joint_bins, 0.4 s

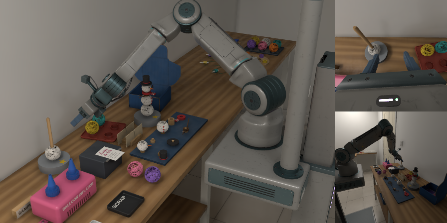R joints 21 55 53 105 62 -41 100, 695 164 178, 69 7 -72, 9 -100 0, 63. Torso joints 588. Base. Camera -260 1284 952, 41 -79 -46, -89 -46 -1

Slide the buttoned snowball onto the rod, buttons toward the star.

162 106 133 178 117 118 168 147 128 128 128 128
